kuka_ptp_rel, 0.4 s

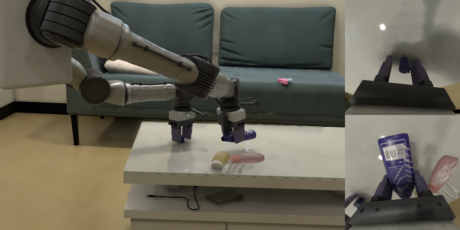R joints 66 11 -80 44 -119 67 43, 698 -133 59, 21 -3 -98, -12 -99 0, 51. L joints 46 -8 -20 44 9 -90 118, 632 66 19, 0 0 -100, -99 -14 0, 46. Torso joints 55. Base. Camera -427 -1154 509, 62 75 -24, 77 -63 2

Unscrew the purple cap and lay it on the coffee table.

R: PTP_REL {A1 -1.60, A2 -2.68, A3 -0.12, A4 -6.23, A5 0.12, A6 -3.42, A7 -2.77}
R: GRIP(40.8)
L: PTP_REL {A1 0.12, A2 0.42, A3 0.62, A4 7.71, A5 0.00, A6 -7.63, A7 0.38}
L: GRIP(86.4)
